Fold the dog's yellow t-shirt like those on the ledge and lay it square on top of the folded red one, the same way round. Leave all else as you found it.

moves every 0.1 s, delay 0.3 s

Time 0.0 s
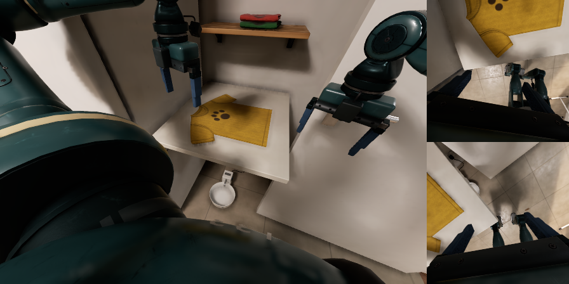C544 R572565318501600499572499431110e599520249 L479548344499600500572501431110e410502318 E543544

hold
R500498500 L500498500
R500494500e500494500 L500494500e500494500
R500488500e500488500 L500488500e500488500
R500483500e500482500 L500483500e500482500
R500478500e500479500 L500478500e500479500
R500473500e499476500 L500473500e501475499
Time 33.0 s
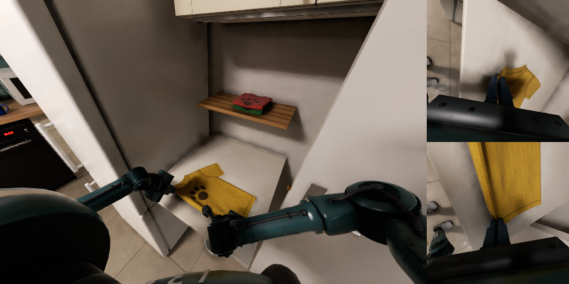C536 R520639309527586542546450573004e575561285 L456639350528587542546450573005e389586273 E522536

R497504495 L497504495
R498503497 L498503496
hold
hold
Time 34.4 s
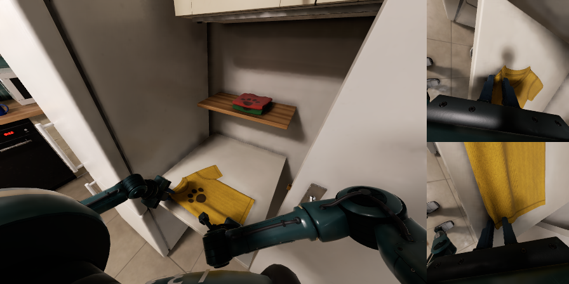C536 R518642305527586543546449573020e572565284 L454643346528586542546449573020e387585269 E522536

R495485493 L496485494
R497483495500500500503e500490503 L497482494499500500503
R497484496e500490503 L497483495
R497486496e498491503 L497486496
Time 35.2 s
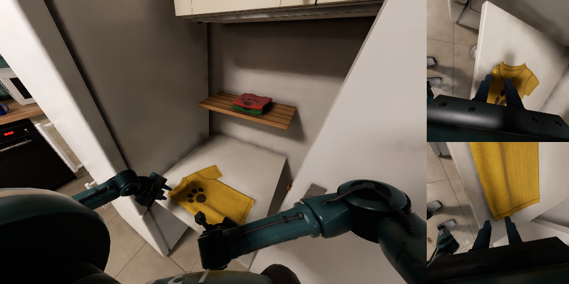C536 R516634302527586543546450573030e571561286 L452634343527587542547450573030e383579268 E522536

R501499501
R503497505498500502500 L503498505498500501500
R506495511495500503503 L507496510496500503503
R510495515494500504500 L509494514494500504500
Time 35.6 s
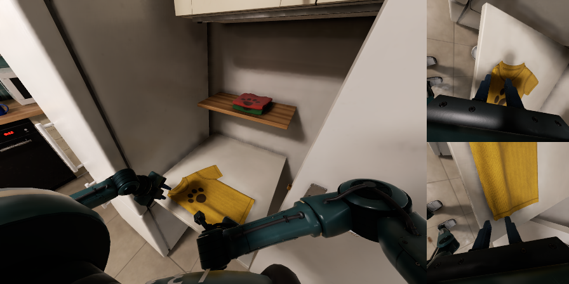C536 R516634301527586543546450573030e571561286 L451634343527587542547450573030e383578268 E522536

R511494517493500505500 L510494515493500505500
R511494517493500505500 L510494517493500505500
R511495519493500505500 L512495518493500505500
R512496519492500505500 L513497519492500505500
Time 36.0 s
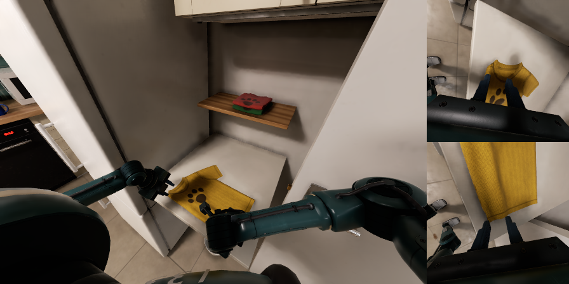C536 R519632306523590537548457576033e576559285 L454632347524590536549457576033e385579275 E522536

R513497520492501505503e514493496 L513498520492500505504
R513499520492501505500e512494496 L513499520492500505500
R513500520492500506503 L513500520492500505500
R513502520492500506500 L514501520493500505500
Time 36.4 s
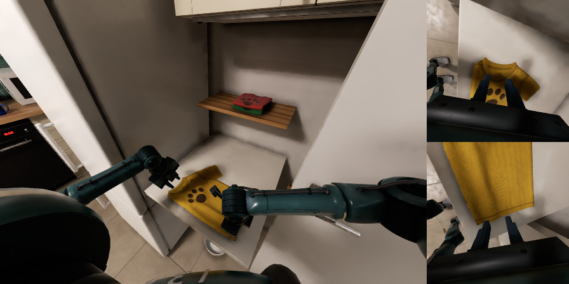C536 R524630314517595526551469580033e584556283 L459630355516595526551469580033e394584288 E522536

R513504519493500505500 L514503520493500505500
R513505518493500504500 L513504519493500504500
R512505517493500504500 L512506519493500504500
R511506516494500504500 L512507517494500504503
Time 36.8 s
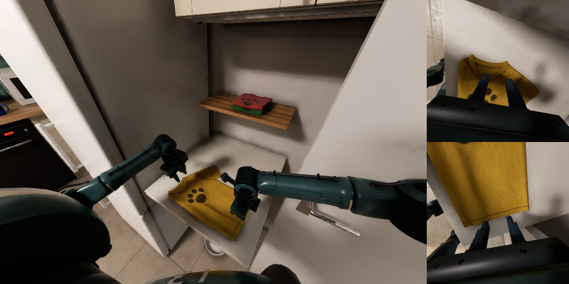C536 R529630322509599514554483583038e588555281 L465631363509598515553482583037e407588300 E522536

R510507515495500504503 L511507516495500504500
R509507513496500503500 L510506514495500503500
R508507511496500502500 L508506512496500503500
L505504507
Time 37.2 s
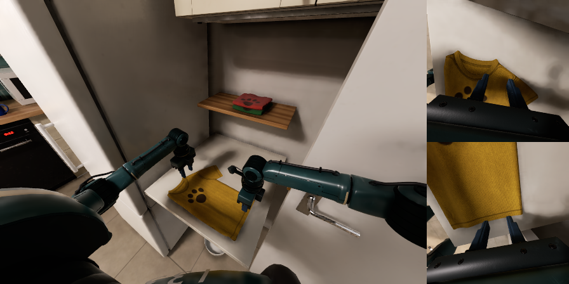C536 R534633329503600504554495584038e589558280 L470633371503600505554494584040e420588309 E522536

R502501502499500501500
hold
L500500500
hold
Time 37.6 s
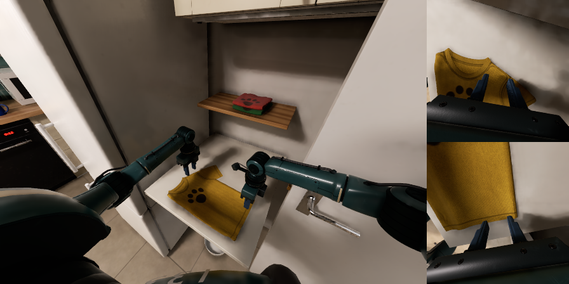C536 R537635332500600500554500584041e587560281 L473635375500600500554500584040e429587314 E522536

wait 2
R499504500 L500503499
R499507499 L500507499
R498510498 L500511498
R498512498 L500512498
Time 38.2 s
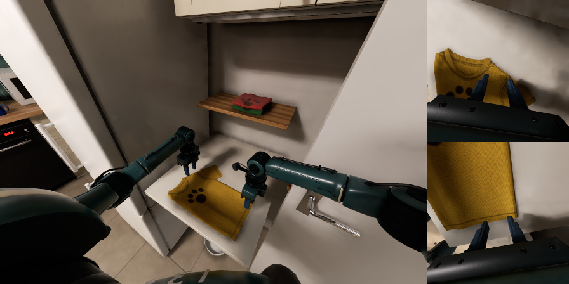C536 R537635333500600500554500584041e587560281 L473635375500600501554500584040e429587314 E522536

R497513498 L500512498499499500500
R498512498 L500512498
R498511498 L500511498
R499509498501499499500 L499509498
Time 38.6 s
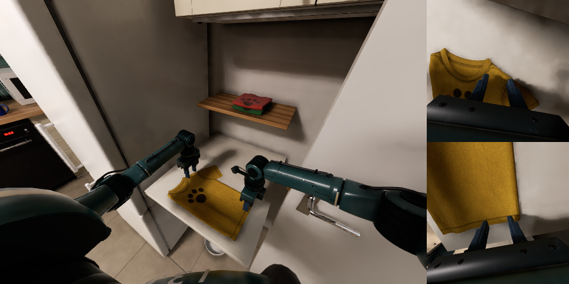C536 R536640332500600500554500584041e586562280 L473640374500600500554500584040e429588313 E522536

R499505499e499499501
R500502500500500500500
R500500500500501500497
R500500500500500500500
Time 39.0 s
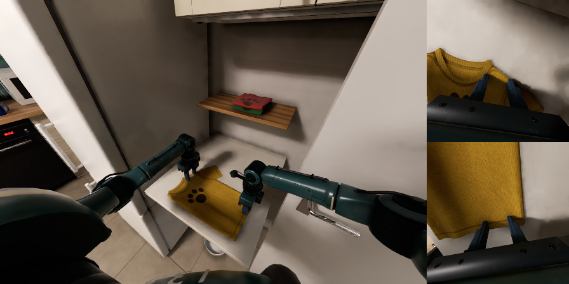C536 R535644331501600500553499585041e585565280 L473644373500600500553500585040e429590312 E522536

L500500500
hold
hold
L500501500
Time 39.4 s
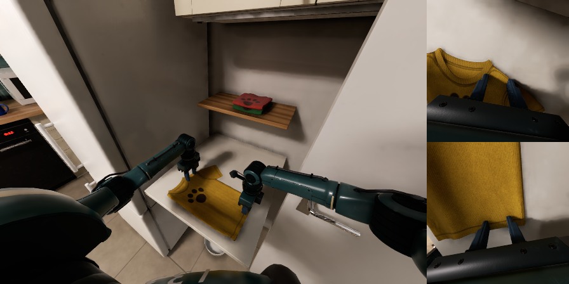C536 R535644331501600500554499584038e585564280 L473643373500600500553500585040e429590312 E522536

R500502500500500500503 L500502500
R500503500 L501503500
R500504500 L500504500
R500504500500500500497 L500504500
R500504500 L500504500
hold
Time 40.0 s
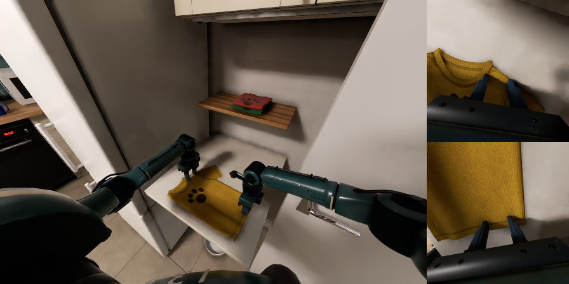C536 R535644331500600500554500584041e585564280 L473644373500600500553500585040e429590312 E522536

hold
hold
hold
R501503500
R501503500500500500503
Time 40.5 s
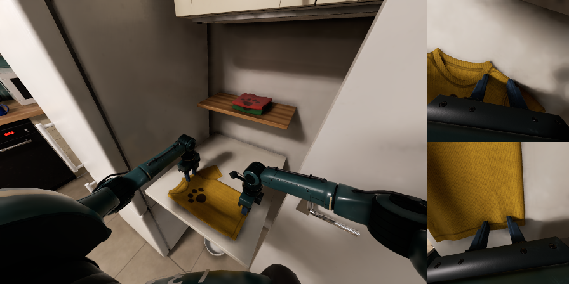C536 R535645332500600500554500584038e584565281 L473645374500600500553500585040e430590313 E522536

R501503500500500500496 L500504500500500499493
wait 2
L500503500
R500504500500500500493 L500503500500500500494
L500504500
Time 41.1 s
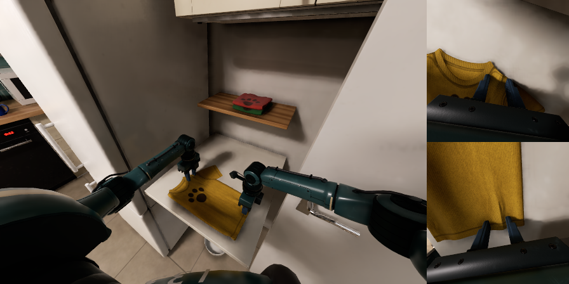C536 R535645331500600500553500585034e585565281 L473645374501600500553500585034e430590313 E522536

hold
R501503500
R501503500500500500494 L500504500500500500494
hold
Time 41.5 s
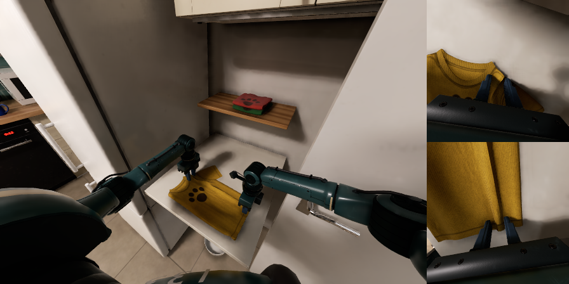C536 R535645331500600500553500585027e585565281 L473645374500600500553500585028e430590313 E522536

R501504501
L500503500
R500503500500501500494 L500503500500500500493
L500504500
hold
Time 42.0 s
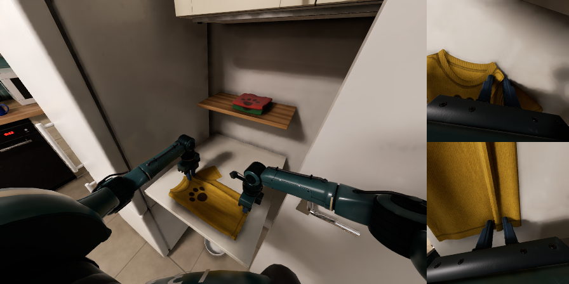C536 R535645331500600501553500585022e585565281 L473645374500600500553500585022e430590313 E522536

R501504500 L500504500
R501504500499500500492 L500504500500500500492
R501503500499500500492 L500504500500500500492
hold
R500504500500500500495 L500504500500500500495
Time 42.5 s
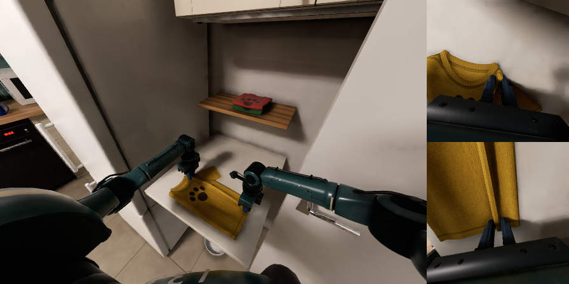C536 R535645331500600501554499584016e585565281 L473645374500600500553500585015e430590312 E522536

hold
hold
hold
R500503500
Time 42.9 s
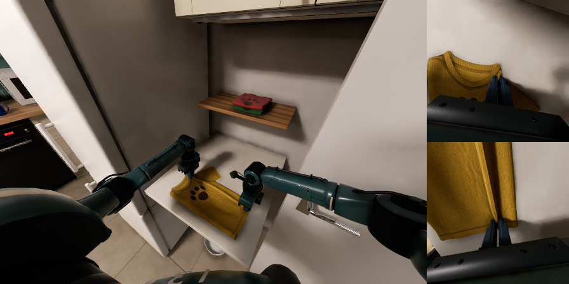C536 R535645332500600500554500584005e585565281 L473645374500600500553500585004e429590312 E522536

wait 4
R499501499 L499502498499500501500
R499499497499500501500 L498499497498500501500
R498496496498500501500 L497496496497500501500
R498493495498499501500 L496493495498501501500
R496491495498499501500 L496492494498501501500
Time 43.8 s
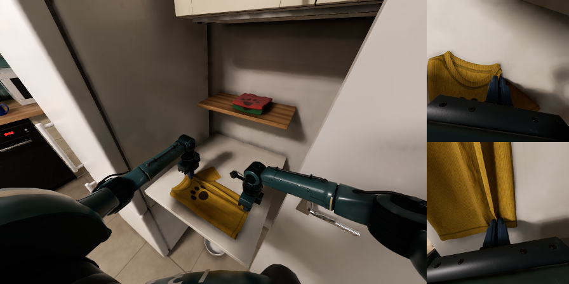C536 R535645331500600500554500584003e585565281 L473644373500600500553500585003e429590312 E522536

R496490494498500501500 L496491493498500501500
R495490493 L496490493498500501500
R496489493499500500500 L495489492499500501500
R495488492 L494489491499500501500
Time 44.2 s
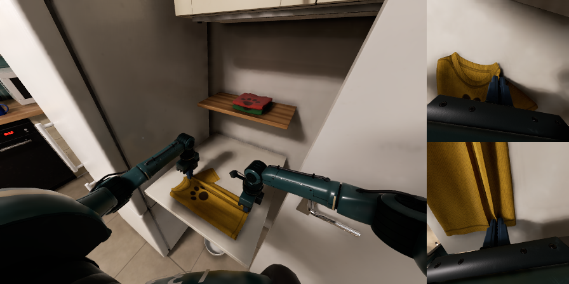C536 R534642329498600498553503585003e586564280 L472642371499600497554503584003e428590312 E522536

R495487491499500501500 L494488491
R494487490 L494487490
R493486489500500500500 L493486489
R491485487501500499500 L491485487501500500500
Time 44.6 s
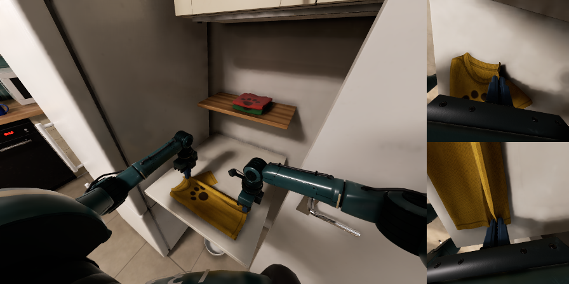C536 R532637326498600496553504584003e587562280 L469637368497600495554505584003e425589311 E522536

R490484485501500499500 L490484486501500499500
R490484485501500499500 L490483485501500499500e478491494
R491484485502500498500 L491483485501500499500e474486495
R491484485e501488502 L491484485502500499500e474483496
